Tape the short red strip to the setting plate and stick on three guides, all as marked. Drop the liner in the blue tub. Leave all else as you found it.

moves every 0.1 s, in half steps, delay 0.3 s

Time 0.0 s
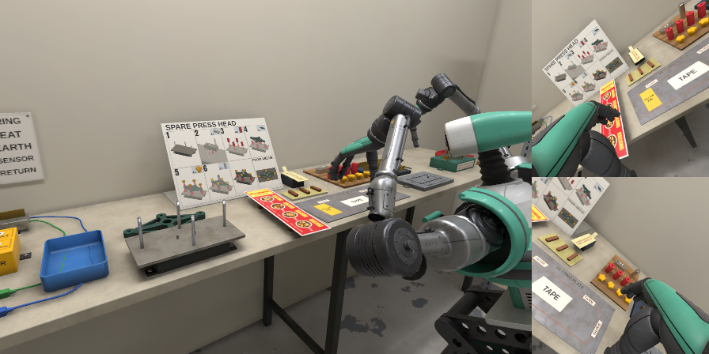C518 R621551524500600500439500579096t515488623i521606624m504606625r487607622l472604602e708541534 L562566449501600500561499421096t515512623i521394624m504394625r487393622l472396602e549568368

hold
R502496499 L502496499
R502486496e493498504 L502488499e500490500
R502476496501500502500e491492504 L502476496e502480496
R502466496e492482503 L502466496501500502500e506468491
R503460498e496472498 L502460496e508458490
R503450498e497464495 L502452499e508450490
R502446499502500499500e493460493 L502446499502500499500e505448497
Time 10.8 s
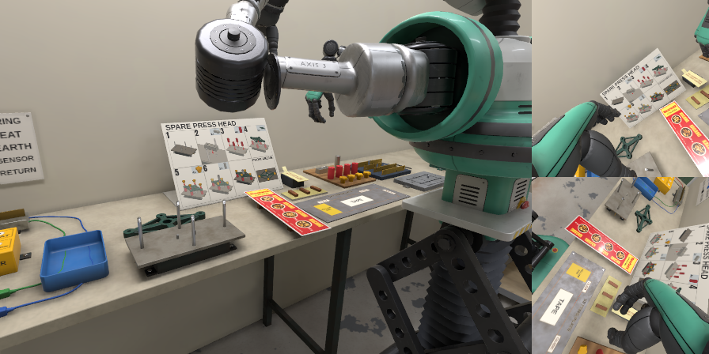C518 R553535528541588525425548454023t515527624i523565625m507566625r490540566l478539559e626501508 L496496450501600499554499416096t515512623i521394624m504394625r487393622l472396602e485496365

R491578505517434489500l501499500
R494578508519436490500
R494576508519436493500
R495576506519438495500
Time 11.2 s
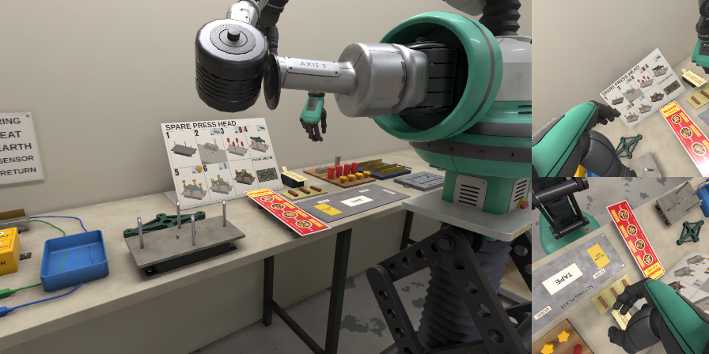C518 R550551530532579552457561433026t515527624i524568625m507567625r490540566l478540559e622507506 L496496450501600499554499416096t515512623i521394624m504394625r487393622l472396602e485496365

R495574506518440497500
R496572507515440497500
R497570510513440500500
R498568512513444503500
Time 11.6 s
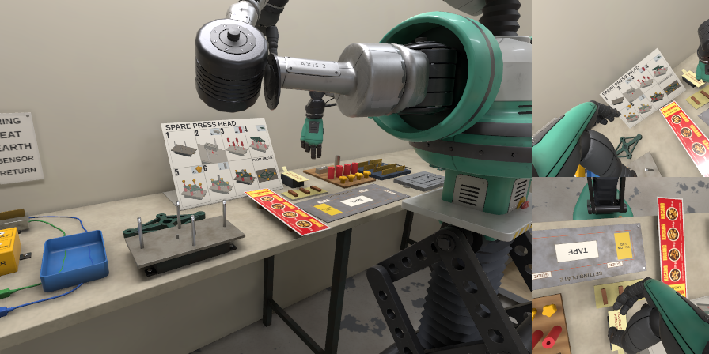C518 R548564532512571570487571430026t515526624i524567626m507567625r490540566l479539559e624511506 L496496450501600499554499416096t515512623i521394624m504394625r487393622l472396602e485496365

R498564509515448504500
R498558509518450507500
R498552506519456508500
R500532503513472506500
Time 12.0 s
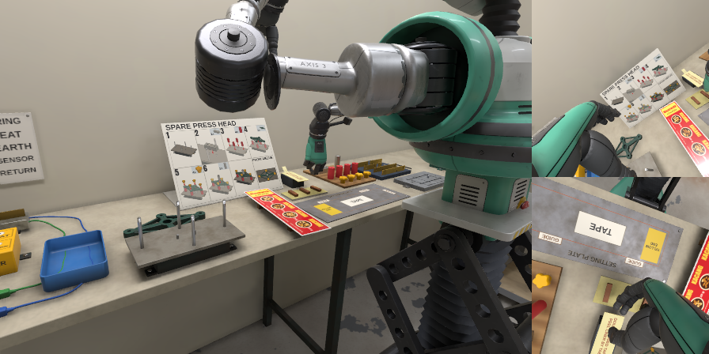C518 R546580534479562575517578440026t515526624i524567626m507567625r490540566l479539559e631518507 L496496450501600499554499416096t515512623i521394624m504394625r487393622l472396602e485496365

R500514500
hold
hold
R500498500
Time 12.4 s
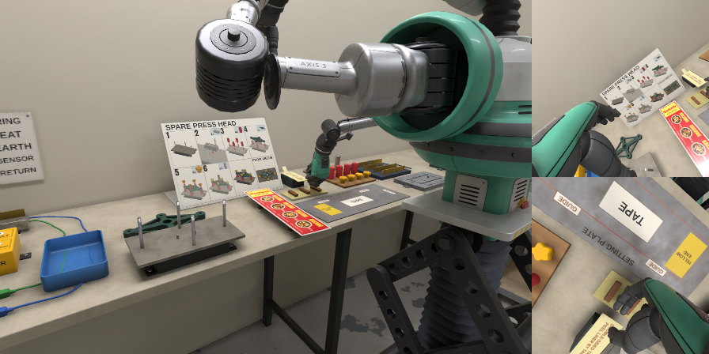C518 R544588535457553573527585455026t515526624i524567626m507567625r490540566l479539559e635521507 L496496450501600499554499416096t515512623i521394624m504394625r487393622l472396602e485496365

hold
hold
R502498501
hold
hold
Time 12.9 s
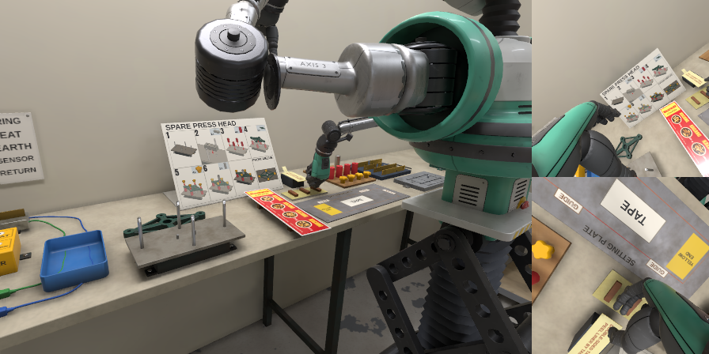C518 R544588535457553573527585454026t515526624i524567626m507567625r490540566l479539559e635521507 L496496450501600499554499416096t515512623i521394624m504394625r487393622l472396602e485496365

R500498500
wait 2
R485510511
R471518520
R471522522
R480518520
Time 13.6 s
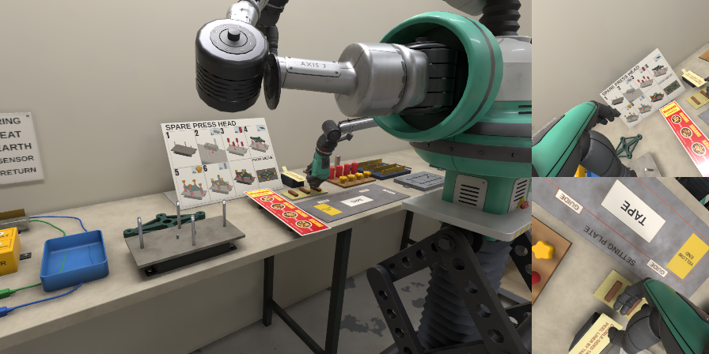C518 R544588535457553573527585454026t515526624i524567626m507567625r490540566l479539559e635521507 L496496450501600499554499416096t515512623i521394624m504394625r487393622l472396602e485496365

R488516521
R489512519
R493508512
hold
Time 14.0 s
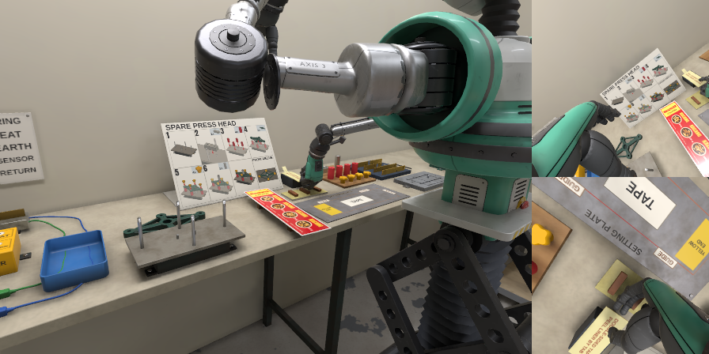C518 R539593541457553573527585454026t515526624i524567626m507567625r490540566l479539559e628523505 L495496450501600499554499416096t515512623i521394624m504394625r487393622l472396602e485496365

hold
hold
hold
Rm500501500
R500500500
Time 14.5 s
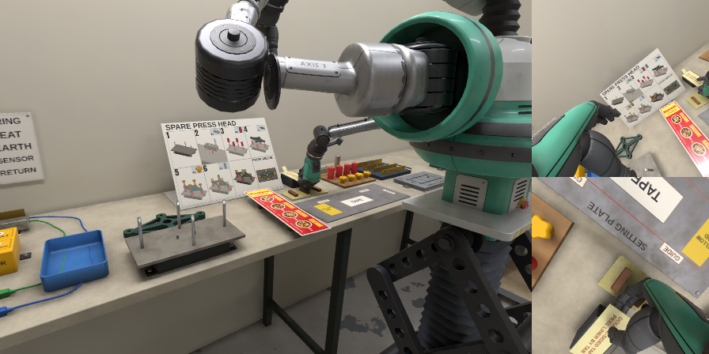C518 R538594542457553573527585454026t515526624i524567626m507567625r490540566l479539559e627523504 L496496450501600499554499416096t515512623i521394624m504394625r487393622l472396602e485496365

hold
Rm499501500
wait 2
Rt500505500i500494500m500495500
R498500499
Ri500494500m500495500
Rt500504500i500494500m500495500
Rt500504500i500494500m500495500
Ri500494500m500495500
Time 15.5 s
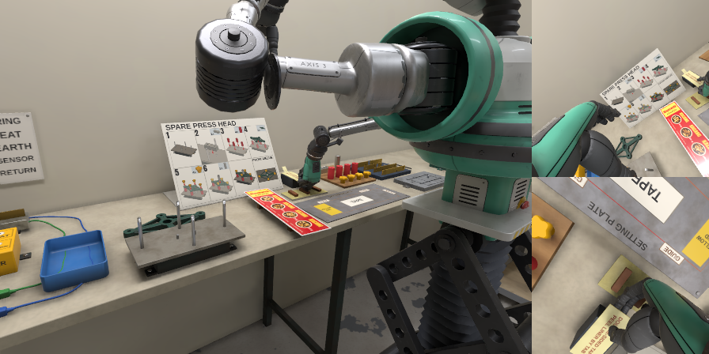C518 R538594542457553573527585454019t515529624i524563626m506564625r490540566l479539559e627524504 L496496450501600499554499416096t515512623i521394624m504394625r487393622l472396602e485496365

Rt500504500i500493500m500495500
Rt500504500i500496500m500495500
Rt500504500i500498499m500495500
Rt500504500i499498498m500495500
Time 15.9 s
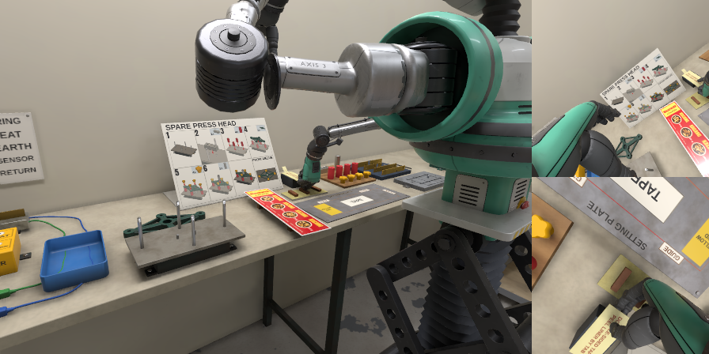C518 R538594542457553573527585454009t515534624i524557626m506559625r490540566l479539559e627524504 L496496450501600499554499416096t515512623i521394624m504394625r487393622l472396602e485496365

Rt500504500
Rt500502499i499495499m500498498
Rt500506498i499493499m500496497r500501498l500501499
Rt501510496i498490498m500493496r500500497l500500497
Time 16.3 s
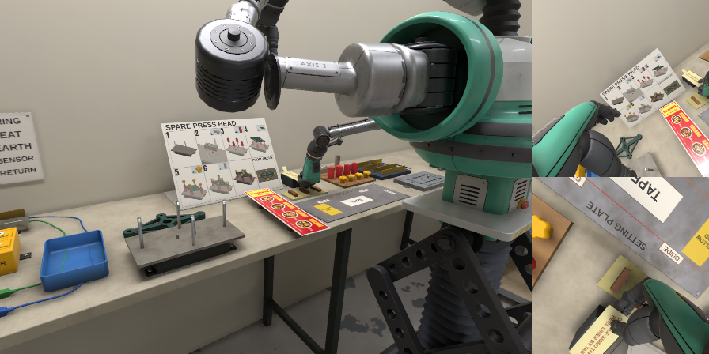C518 R538594542457553573527585454002t515538624i524555626m506554626r490540566l479539559e627524504 L496496450501600499554499416096t515512623i521394624m504394625r487393622l472396602e485496365

Ri498492497l501500497
Rt501511496i498492497r500500497l501500497
Rm499494497r500500497l501501497 Li499500500m500507500r500502500
Ri499494498r500500497 Li497500500m500533494r500520501l501508504
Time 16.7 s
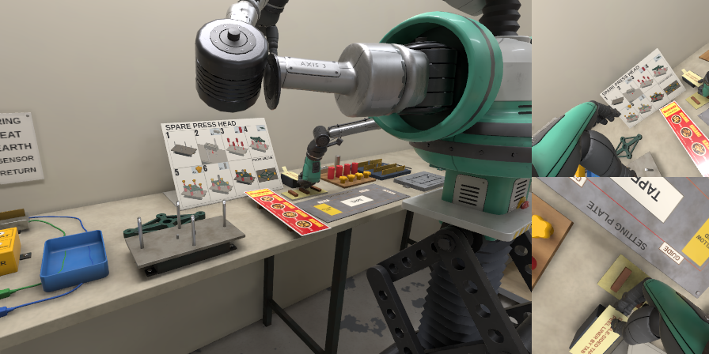C518 R538594542457553573526585454000t515539624i524553626m506553625r490540565l479539558e627524504 L496496450501600499554499416096t515512623i521394624m504394625r487393622l472396602e485496365

Rr500500497l500500498 Li495500500m501556473r501552487l503537506
Rr500500497l500500498 Li495500500m502552456r502563458l507561486
Lm502530460r502544447l507556457
Lm501509477r502516459l505528452
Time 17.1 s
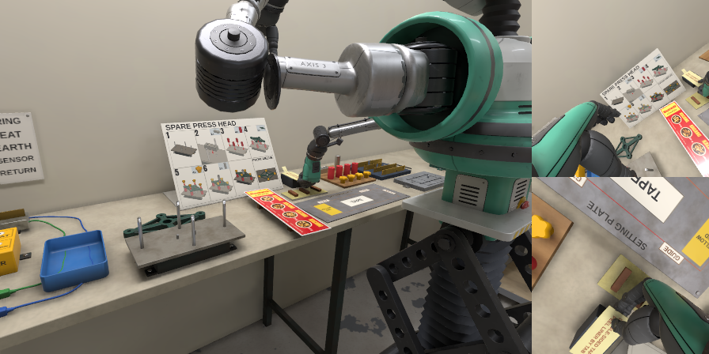C518 R538594542457553573526585454000t515540624i524552626m506552625r490540561l479540554e627524504 L496496450501600499554499416093t515512623i519394624m504414623r488405623l472400605e485496365

Rr500501498l500501499 Lm500502492r501502485l501504470
Lm500501494r500500498l500500493
Lr500500498l500500498
Rr499501499l500501499 Lr500500498l500500498
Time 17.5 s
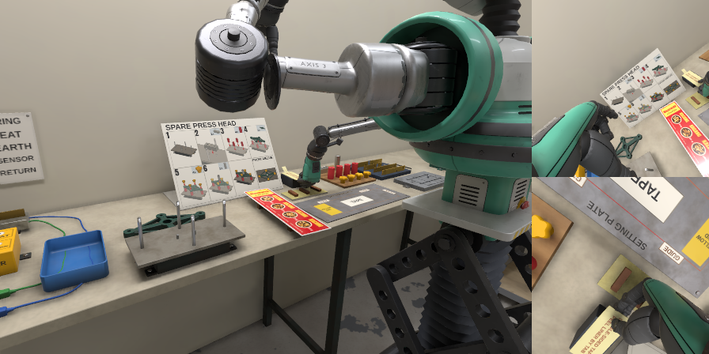C518 R538594542457553573526585454000t515540624i524552626m506552625r491540558l479540553e627524504 L496496450501600499554499416072t515512623i515395624m506456579r490460570l479462565e485496365

Lm500500499r500500498
Lr500500498
Rr500502499
hold
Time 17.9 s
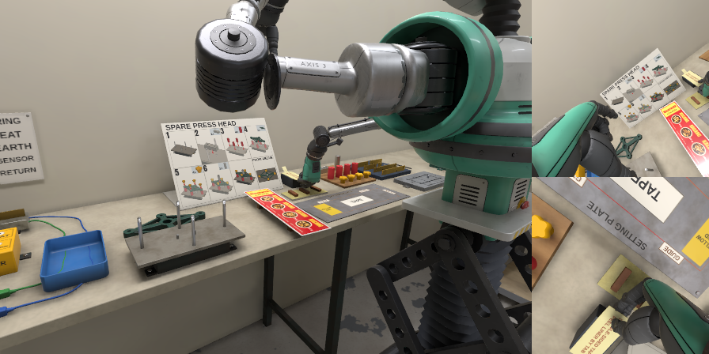C518 R538594542457553573526585454000t515540624i524552626m506552625r490541557l478541552e627524504 L496496450501600499554499416072t515512623i515395624m506457574r490460568l479461560e485496365

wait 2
R499480502 L514522509500512500500t500495502i500510502
R496462507 L524544518500524500500t500490502i500516502
R493446515503500503500e501472508 L532560524502532501500t500489501i500516501
R490444518509500505500e501472508 L535562524502534501500t500488500i500512500
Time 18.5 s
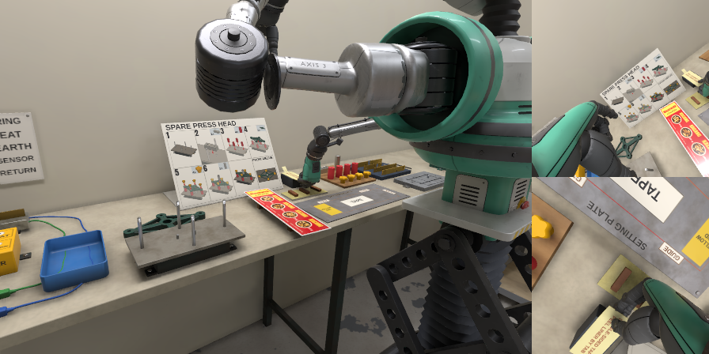C518 R538593542457553573527585454000t515540624i524552626m506552625r490543556l478542551e627523504 L496497451500600499552499415070t515512623i515396624m506457574r490460567l479461560e485497365

R485434524516500508500t501508497i497491497m499491495 L540566523502536501500t500490500i500511500
R485438527518500510500 L542570525503536500500t500489500i500512500
R479434535518500510500 L539570528503538500500t500488500i500512500
R478432539514500509500 L538574532501538498500t500490500i500512500
